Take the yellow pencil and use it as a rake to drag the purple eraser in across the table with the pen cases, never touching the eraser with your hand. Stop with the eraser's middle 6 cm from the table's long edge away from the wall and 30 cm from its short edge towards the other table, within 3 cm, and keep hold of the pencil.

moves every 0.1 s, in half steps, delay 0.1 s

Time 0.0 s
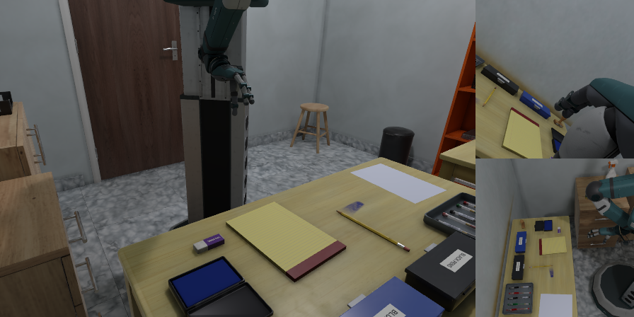C522 R504544457522588458534453419096t515488623i521606624m504606625e505447444

hold
Rm500498500
Ri498500500m500481499
Ri496500500m500456485
Ri495500500m501445462
Rm502460457
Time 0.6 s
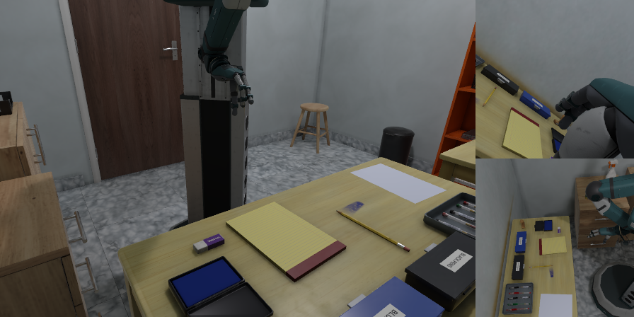C522 R504544457522588458534453419085t515488623i518605624m504571617e505447444

Ri498500500m502483469
Rm501496487
Rm500499494
Rt500501500i500499500m500500496
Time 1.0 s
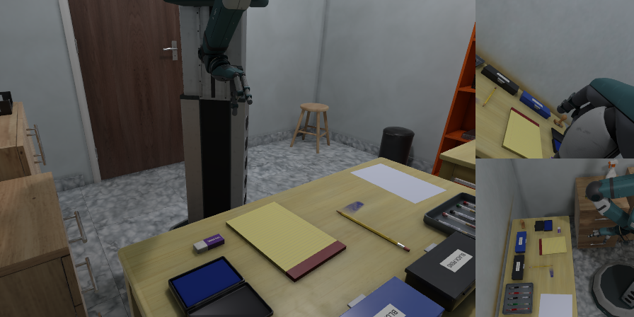C522 R504544457522588458534453419072t515488623i516605624m506544578e505447444

R510498489503500498500t500512501i500489501
R529496474509500495500t500514501i500488501
R549494453517500490500t500513499i499485495
R567494437522502487500t500511493i500486488
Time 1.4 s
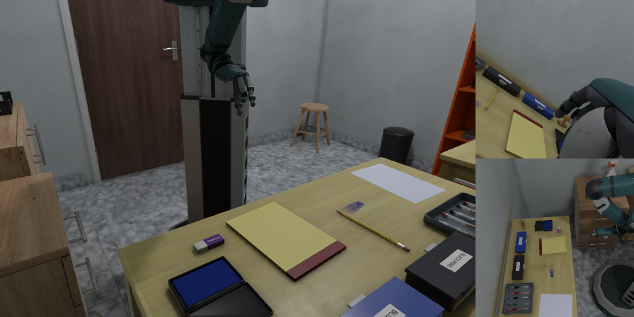C522 R508543454525589462533456417054t515500624i516593625m506544575e507443444

R576490427526504485500t500513485i500487483
R579490425527506486500t500510485i501490488
R581490424527508486500t501509489i501497494
R581490424527510486500t501504495i501498499
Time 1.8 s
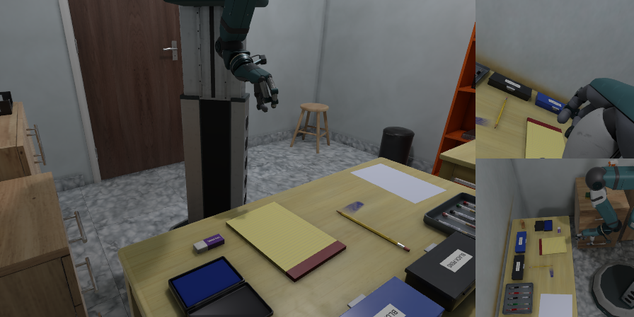C522 R522542441532592476527467409031t516514611i516577609m506544575e512424446

R581488424528510488500t500503498i500499500
R581488424526512489500t500502499m500500499
R579490425526512489500t500504499i500497499m500500497
R579490425525514492500t500501500i500499500m500499500
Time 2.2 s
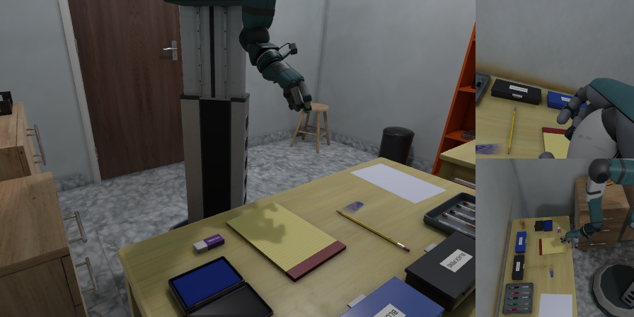C522 R542540423541591493515486402025t516519606i516575608m506544574e515410450

R575490430522512494500t500499500m500500501
R566492438516508495500
R549494453508504498500i500501500
R532496467
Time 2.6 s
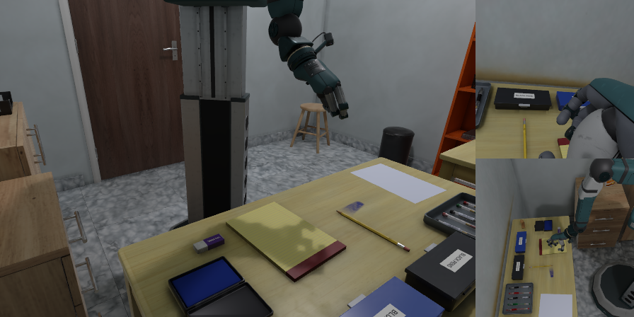C522 R558538409545589503507500400024t516519606i516574608m506544574e517407452

R518496483
hold
hold
R497500499
hold
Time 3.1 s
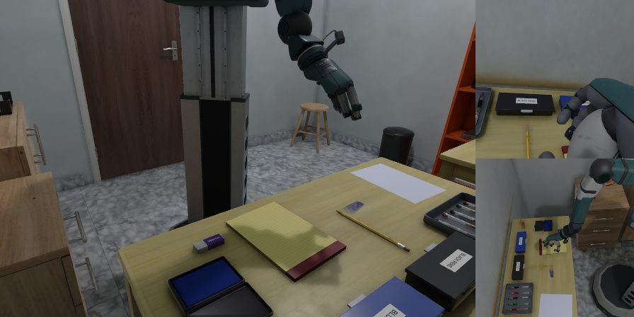C522 R561538406545589504508500400025t516519606i516575608m506544575e518408453

hold
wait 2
R498502501
R497508499e500508500
R499516498e500516500
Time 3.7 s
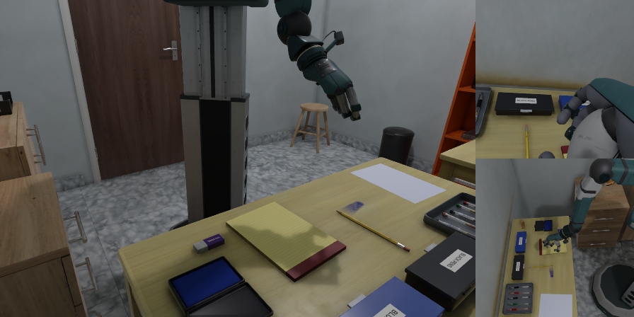C522 R561538406545589503508500400025t516519606i516575608m506544575e518408452

R500528500e500528500
R500538500e500538500
R500548500e500546500
R500554500e502554499
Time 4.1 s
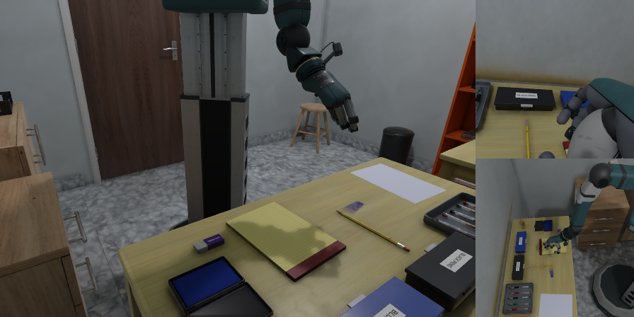C522 R561545406545589503508500400025t516519606i516575608m506544575e518414452

R500550500e502550499
R500542500e500542500
R500540500e500540500
R498540501e500540500
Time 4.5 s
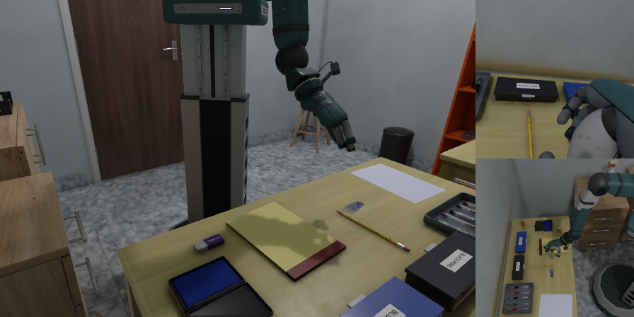C522 R561555406545589503508500400025t516519606i516575608m506544575e518424452

R498540501e500540500
R500540500e500540500
R500538500e500538500
R500536500e500536500
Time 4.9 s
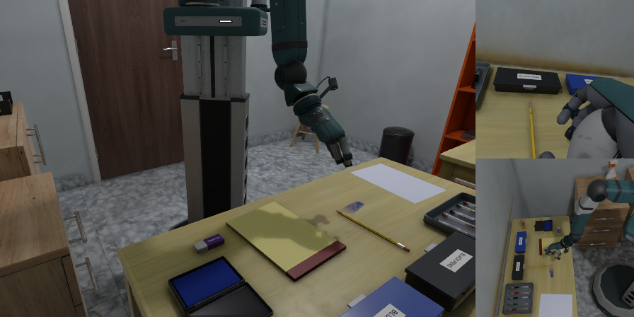C522 R561564406545589503508500400025t516519606i516575608m506544575e518433452

R498534501e500534500
R500534500e500534500
R500534500e500534500
R500534500e500534500
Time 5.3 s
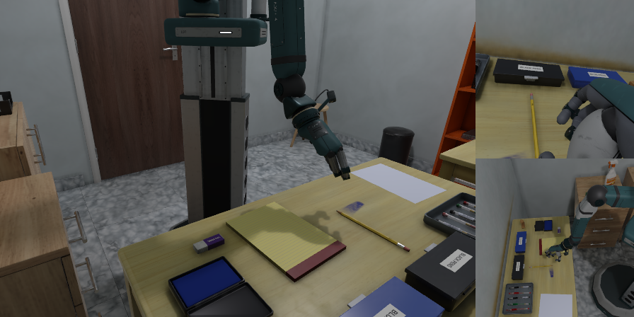C522 R561572406545589503508500400025t516519606i516575608m506544575e518441452

R500534500e500534500
R500534500e500534500
R498532501e498532501
R498536501e498536501
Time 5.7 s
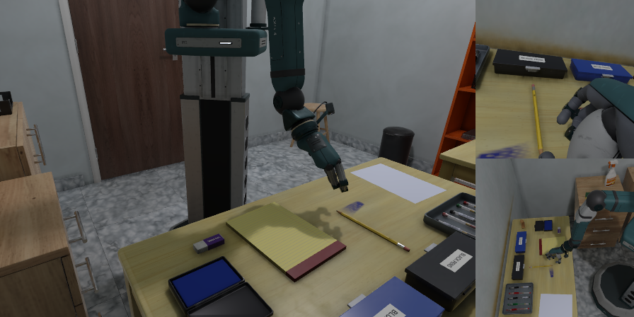C522 R561579406545589503508500400025t516519606i516575608m506544575e518448452

R500536500e498538501
R502530499e499530503
R500518500
hold
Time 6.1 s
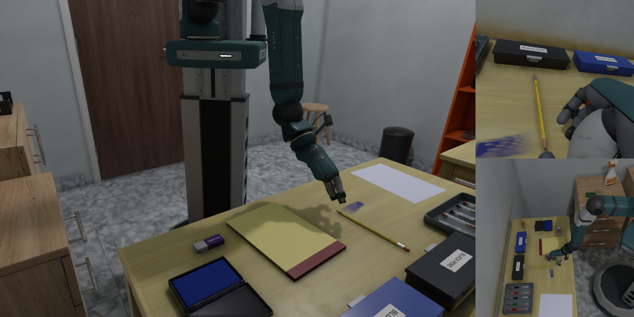C522 R561586406545589503508500400025t516519606i516575608m506544575e518456452

hold
R500502500
hold
hold
R512502481
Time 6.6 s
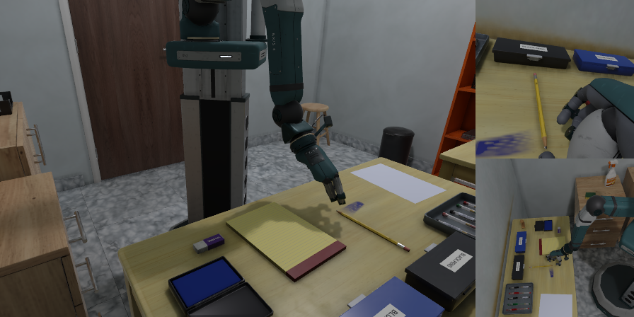C522 R561587406545589503508500400025t516519606i516575608m506544575e518457452

R526506461
R536516446
R540524442
R533528450
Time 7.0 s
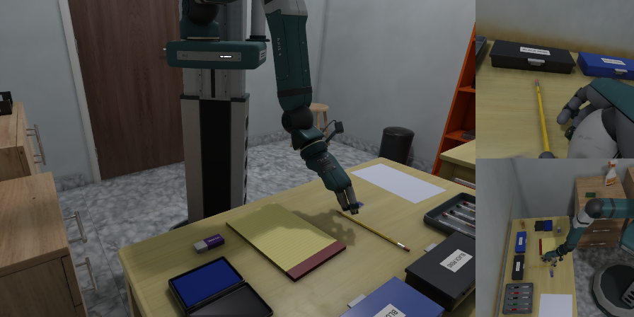C522 R566588399545589503508500400025t516519606i516575608m506544575e518461451

R522530466
R509528481
R504524491
R500514496
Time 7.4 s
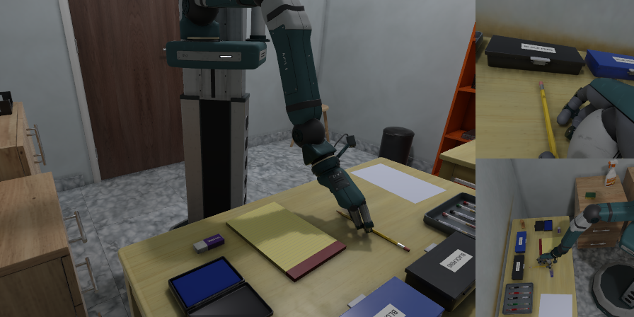C522 R571595391545589504508500400025t516519606i516575608m506544575e519471450

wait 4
R500502500
hold
R498504501t502500500
hold
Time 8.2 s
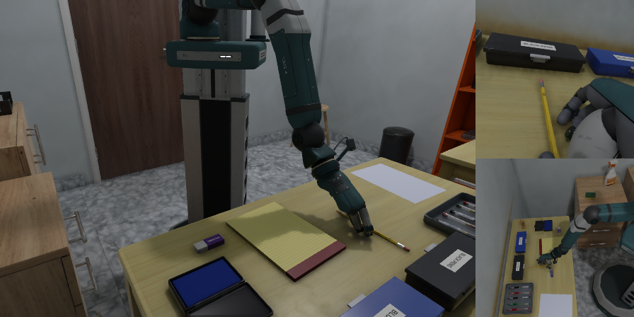C522 R571596390545589503508500400025t516519606i516575607m506544575e519473450

hold
Rt499504500i500495500
hold
hold
Ri500496501
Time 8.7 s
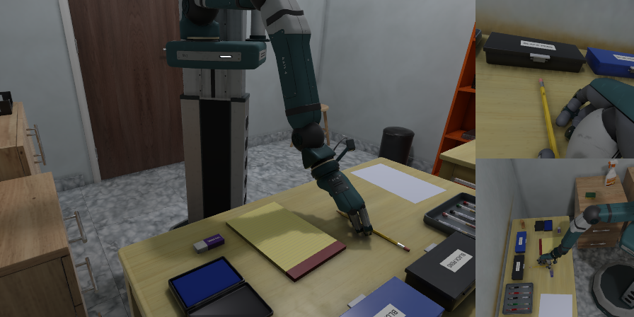C522 R571597391545589503508500400020t518521606i517570607m506544575e519473450

Rt499502501i500496501
Rt499497501i501495501
Ri501495500
Ri501495500
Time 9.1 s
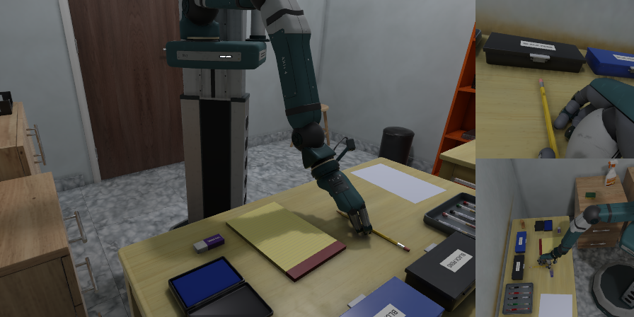C522 R571596390545589503507500400018t517522606i518566608m506544575e519473450

Ri500495500
Ri500495500
Ri500495500
Ri501495500
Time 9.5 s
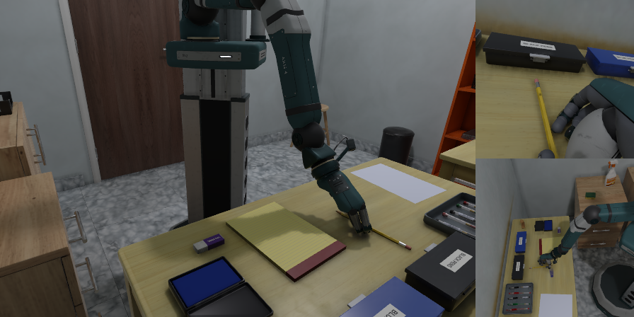C522 R571596390545589503507500400016t517521606i518560608m506544575e519473450

Ri501495500
Ri501495500
Rt499499500
Rt499502500i500498499m500500499
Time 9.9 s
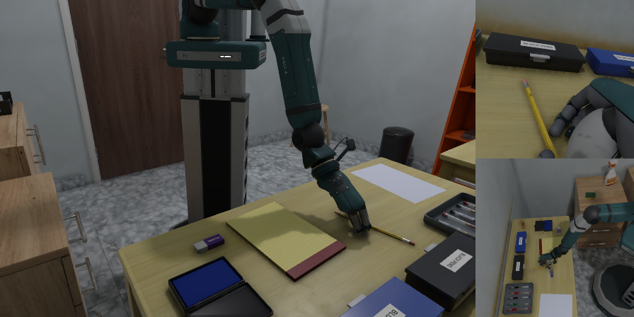C522 R571596390545589503507500400013t517521606i519554608m506544575e519473450

Rt499505499i500497497m500500497
Rt500506499i501496497
Rt500505499m500500497
R500502500t500502500i500498500m500500497
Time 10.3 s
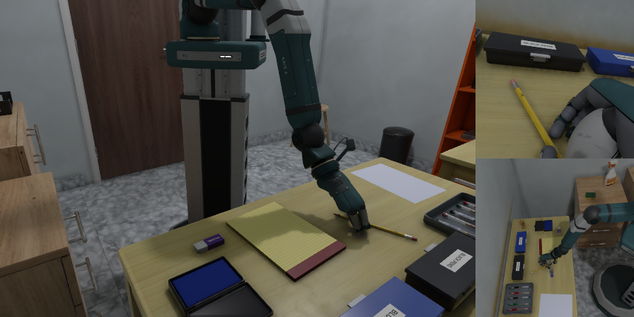C522 R571597391545589503507500400007t518525605i520551606m506544572e519473450

Rt499502500i500498500m500500497
Rm500500497
Ri500498500m500500497
hold
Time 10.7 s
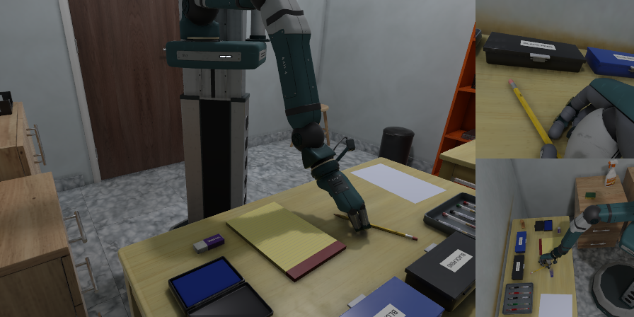C522 R571597391545589503507500400005t518527606i520550606m506544568e519473450

hold
hold
Ri500497499m500500501
Rt499502499
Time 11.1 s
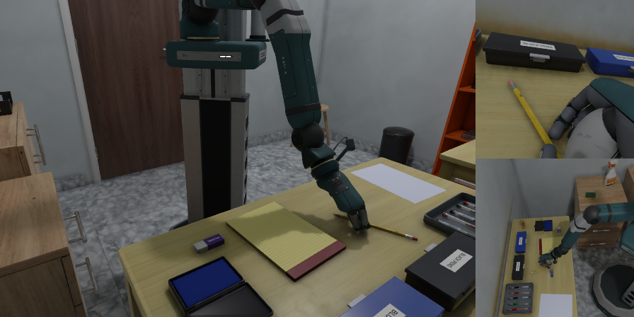C522 R571596391545589503507500400005t518527606i519550607m506544566e519473450

Rt500503499i501496498
Rt499505499i501495498m500500499
Rt499505498i501494497
hold
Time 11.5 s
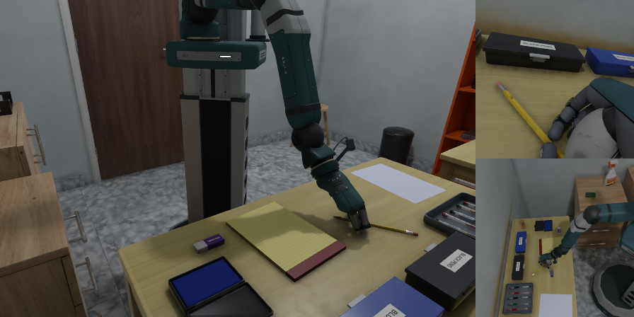C522 R571596391545589503507500400003t518528606i520549606m506544567e519473450

Rt499505498i501494498m500500499
hold
Rt499502499i500497499
R502504499t500499499i500500499m500500501
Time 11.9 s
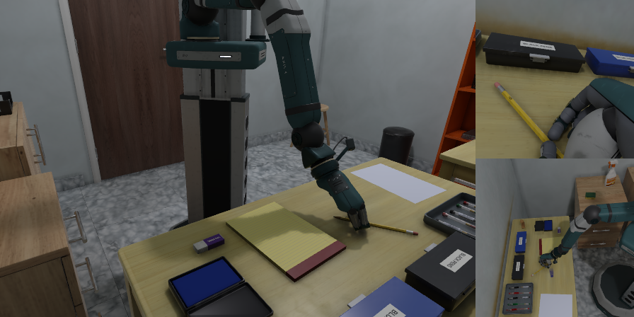C522 R571596391545589503507500400001t519530607i520548606m506544566e519473450

Rt500497500i500502500
R503502501t499495500i499504500
Rt498490500i498517501m500500502
Rt497487501i497520501m500500504
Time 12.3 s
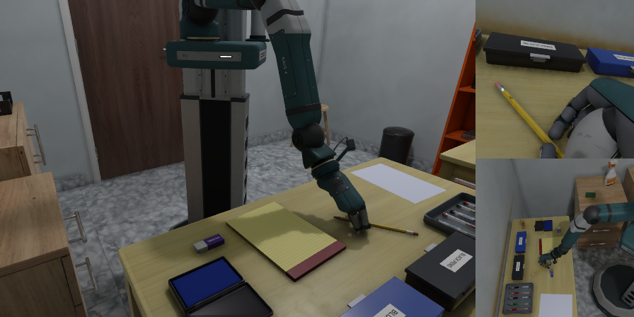C522 R571597391545589503507500400004t519527606i520550606m507544567e519473450

Rt497487500i498515501m500500505
R498502501t496490500m500500505
Rt498493499
Rt498496498m500500502
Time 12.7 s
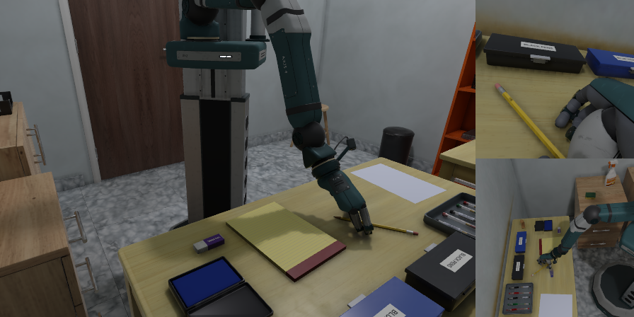C522 R572596390545589503507500400026t516515607i517569607m507544572e519473450

Rt498497498
Rt498498498
hold
Rt498499498
hold
Rt498500498
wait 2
Rt498500498
hold
R499504498t499501498i500498500
R499494498499498503500t501512499i500496500
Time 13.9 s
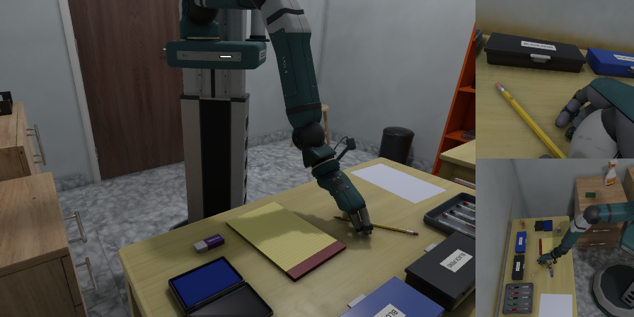C522 R571596391545589503507500400025t516516607i517569607m507544574e519473450

R500482500499496505500t501505500i500499500
R503470501496490509500t501502500i501497499m500500499
R505466504496482516500t500496500i500499500m499500500
R506482506497480518500t500503500i500499501m500500501
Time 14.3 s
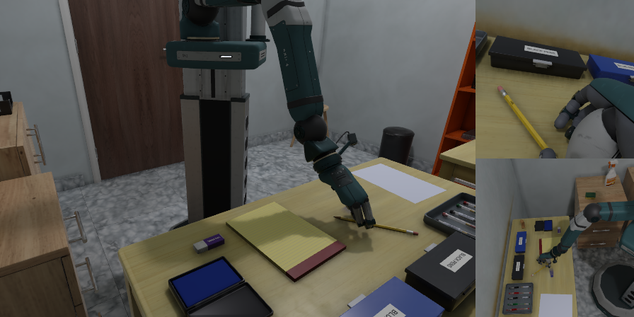C522 R571592391540592504513499401018t517522606i518566607m506544573e519469451

R506506503499482517500m500500501
R506520503498486513500
R504522502498490508500t501504500
R501520502499494505500t501502499i501496498m500500499
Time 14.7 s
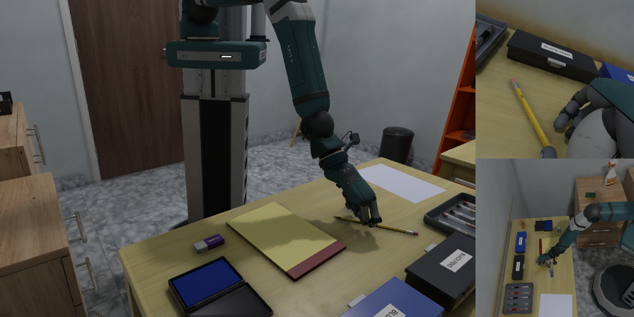C522 R572593392529596507525500403014t517525606i517566608m506543574e520468451

R498520501t501500500i500499500m499500500
R500514500500500500500t500501499i500498499m499500500
Rt500501501i499502501m500500501
Rt500502500
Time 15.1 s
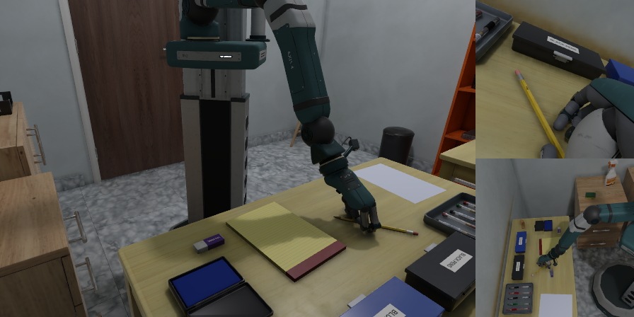C522 R572597392527596508527500404012t518527606i518564607m506543574e520471451

hold
Rt500501500
hold
R500504500t500502501i500498500
Rt500505500i501495500
hold
Ri501495500
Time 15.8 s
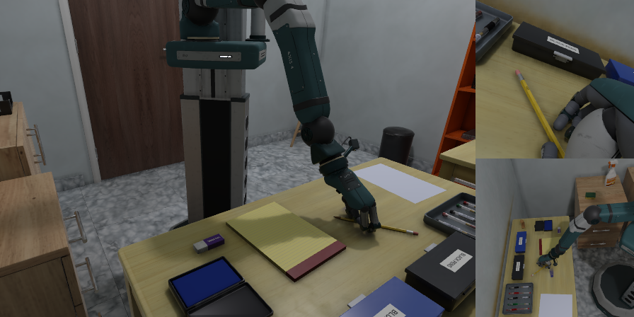C522 R572597392527596508527500404008t518530606i518563608m506543574e520472451

Ri500495500
Rt500502501
Rt499497500i500495500
Rt500499500i500499500
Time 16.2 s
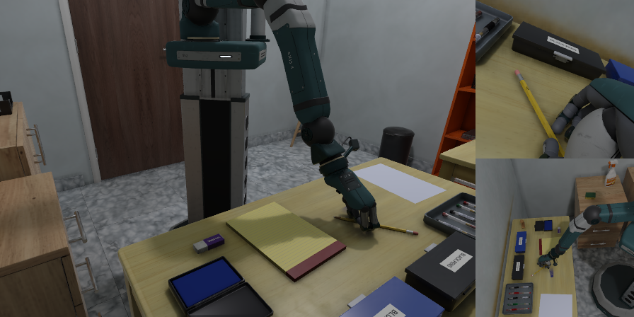C522 R572597392527596507527500404002t518534606i518558608m506543574e520472451

R498504501t500501499i500498499m500500498
Rt500505498i500498498m500500497
Rm500500497
Rt500504499i501496499m500500497
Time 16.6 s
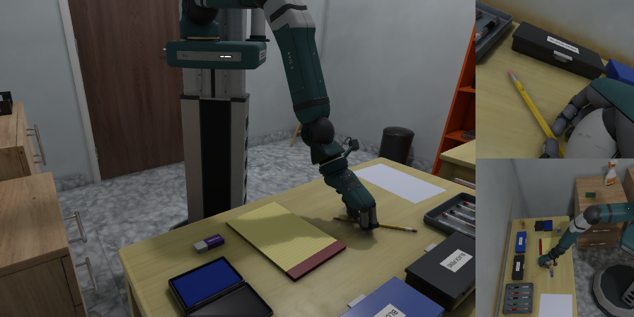C522 R572597392527596507527500404000t518534605i519556607m506543573e520472451

R500502500m500500497
Rm500500497
Rt500503499i500497499m500500497
Rt500504499m500500497
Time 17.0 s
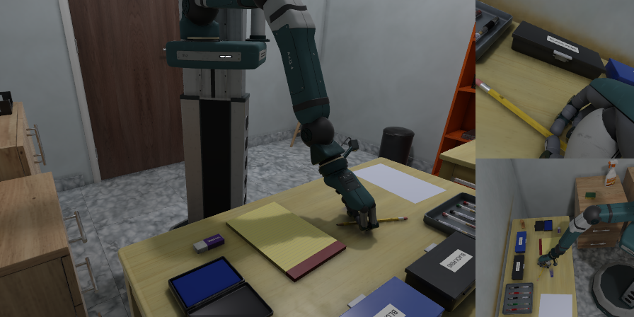C522 R572597392527596507527500404000t518536605i519554606m506544569e520472451

Rm500500497
Rm500500497
R497498499
R492490498500502500500t501503499m500501498
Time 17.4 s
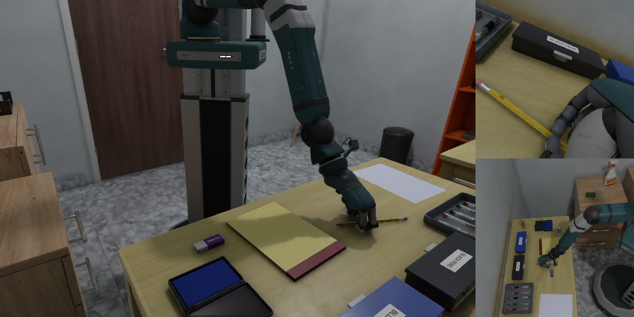C522 R572597392527596507527500404000t518537605i519554607m506544565e520472451

R478480490500504500500
R458470483501506502500t501501500i501498500
R436466475501502509500i500499500m500500501
R417468466501496518500m500500503
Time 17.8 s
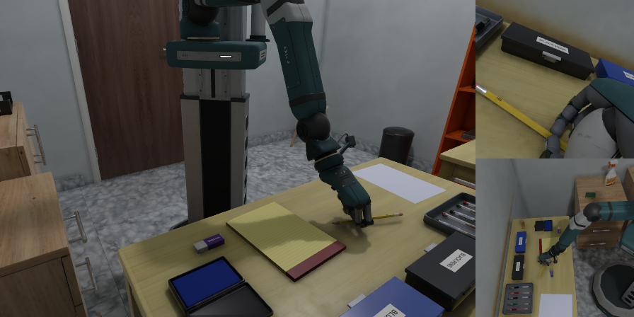C522 R567593390527596507524500403000t518537605i519554607m506545563e518467450

R407472460502494522500
R401474459504492523500i500498499
R400478457505492525500m500500501
R400480457506492522500t500502500
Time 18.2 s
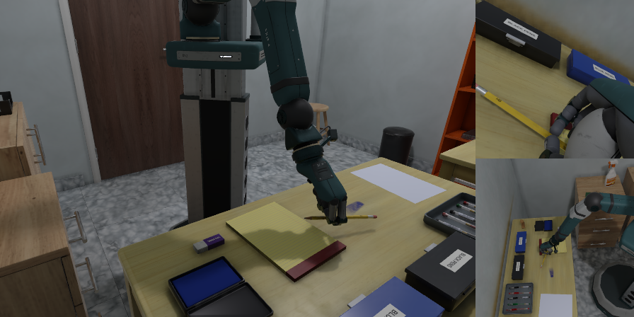C522 R548587382512599509527505404000t518537605i519554607m506544566e508459446

R398482458508492521500t500503499i500497499
R397484456508490521500m500500499
R397484456509490520500t501503498i501496498m500500498
R396486457510490517500t501504498
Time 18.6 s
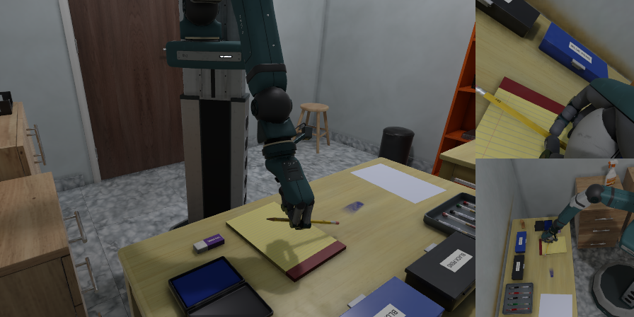C522 R526583374496599514532515406000t518537606i519554608m506544566e498457442

R396488457510490517500m500501498
R396490457512488516500t500505498i501495497
R396492457511488514500
R397494456513488513500m500500499
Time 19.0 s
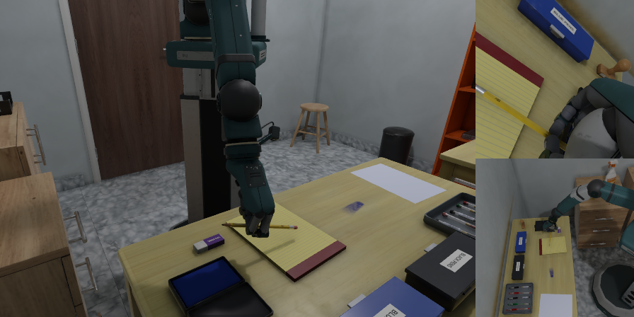C522 R504581365482596521537526411000t518537606i519553608m506545564e487459438

R405498461512488512500
R415500467511488510500
R435504473509492507500
R457508482505494504500
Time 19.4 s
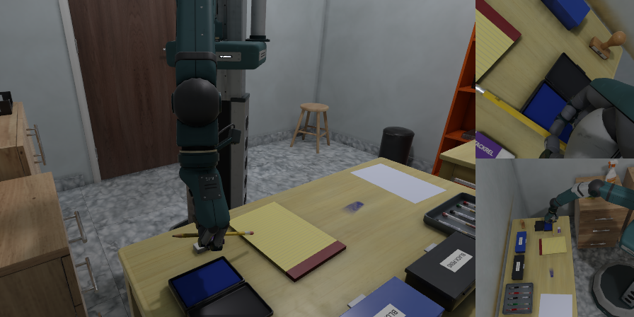C522 R484580357472592527542537417000t518537606i519554608m506545563e477468435

R476508491
Rt501504498
Rt500502499i500497498
Ri500498499m500499502
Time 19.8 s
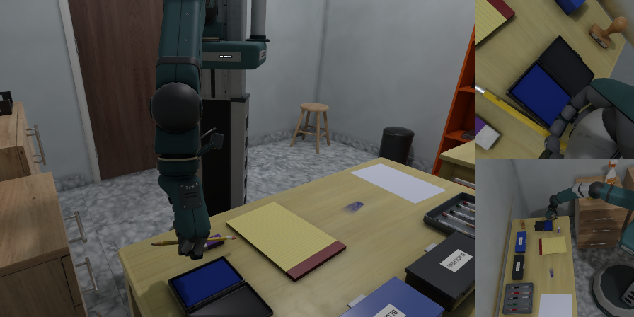C522 R478581354469591529543540419000t518537606i519553608m506545563e474473435

Rm500499503
Rm500499504
hold
hold
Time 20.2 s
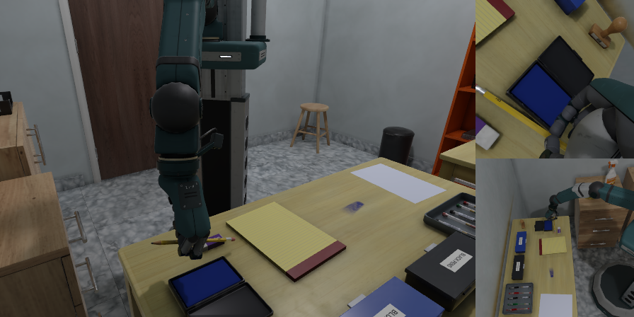C522 R478581354469591528543540419000t518537606i519554608m507544565e474473435

hold
R492510498
R483522499
R479528501500502500500
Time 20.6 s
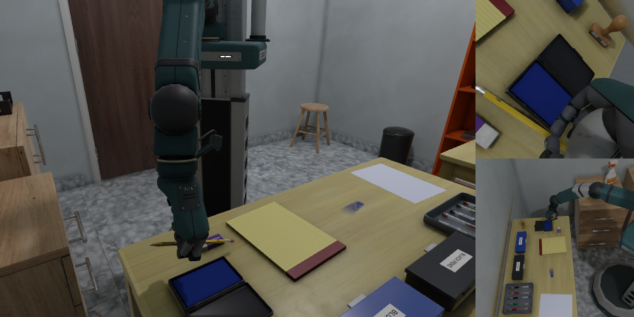C522 R477582354469591528543540419000t518537606i519554608m507544567e474474435

R481530504
R482530508
R480530514501498502500
R481524516499492503500
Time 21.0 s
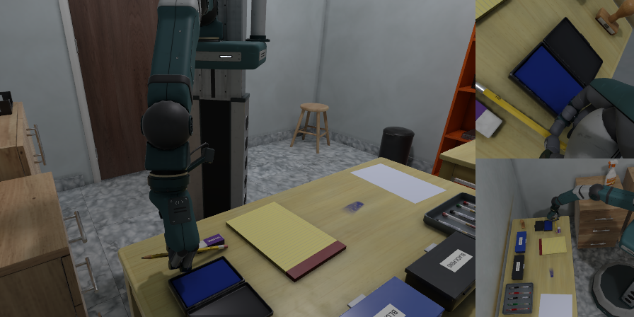C522 R473588355469591529542540419000t518537606i519554608m507544567e472479435

R484518516499488503500
R484510521500486504500
R482504525500488504500
R479500531499492503500
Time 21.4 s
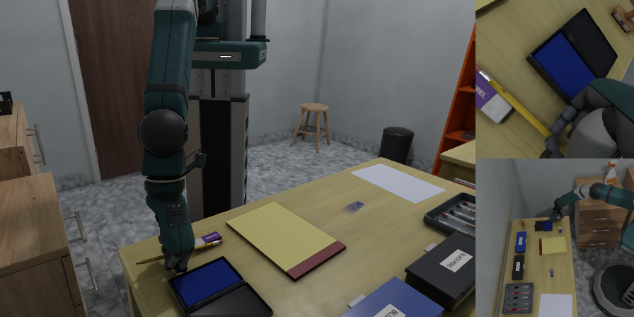C522 R469592359464590526548542423000t518537606i519554608m507544567e471478435

R476500535
R476498535501500502500
R479498531
R482500525
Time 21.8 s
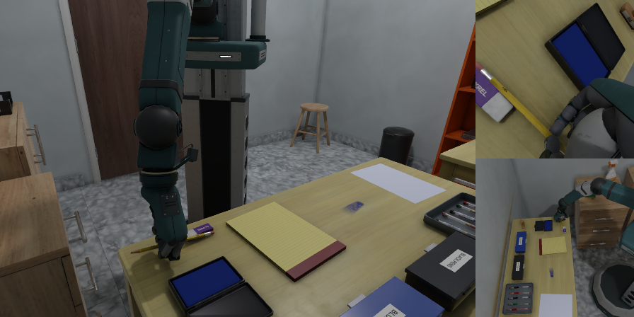C522 R464592366462589525549542424000t518537606i519554608m507544567e468470435

R485500518
R490500515
R493500511
hold
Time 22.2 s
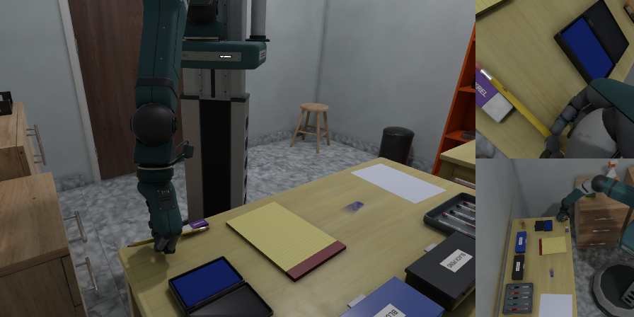C522 R462592370462589525549542424000t518537606i519554608m507544567e467467435

hold
hold
R498498492502508499500
R495496484504516495500
R489496481506526494500
